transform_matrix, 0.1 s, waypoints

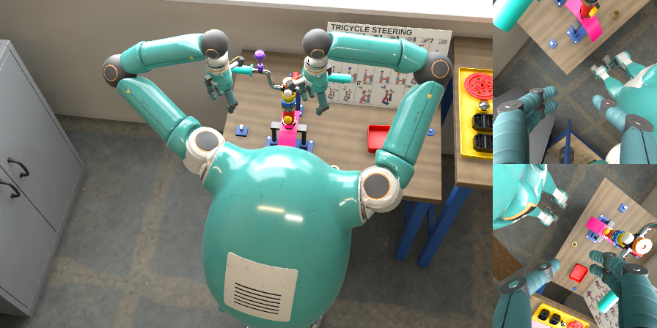R 323 -10 441, 0 0 -100, 73 68 0, 43, tips 0 -31 146, 12 29 146, -12 29 146. L 282 244 421, 0 0 -100, -61 -79 0, 52, tips 0 35 146, 12 -34 146, -12 -34 146. Base. Camera -629 -194 1704, 48 21 -85, 29 -95 -7
right matrix: -0.679 0.734 0.001 0.323 0.734 0.679 0.001 -0.010 0.000 0.001 -1.000 0.441; gripper: 0.043; thumb: 0.000 -0.031 0.146; index: 0.012 0.029 0.146; middle: -0.012 0.029 0.146
left matrix: 0.794 -0.608 -0.002 0.282 -0.608 -0.794 0.004 0.244 -0.004 -0.002 -1.000 0.421; gripper: 0.052; thumb: 0.000 0.035 0.146; index: 0.012 -0.034 0.146; middle: -0.012 -0.034 0.146
base: 0.000 0.000 0.000

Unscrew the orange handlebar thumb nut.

right matrix: -0.681 0.733 -0.003 0.372 0.733 0.681 -0.002 0.047 0.001 -0.003 -1.000 0.438; index: 0.012 0.030 0.147; middle: -0.012 0.030 0.147
left matrix: 0.797 -0.604 -0.004 0.282 -0.604 -0.797 0.004 0.245 -0.006 -0.001 -1.000 0.420
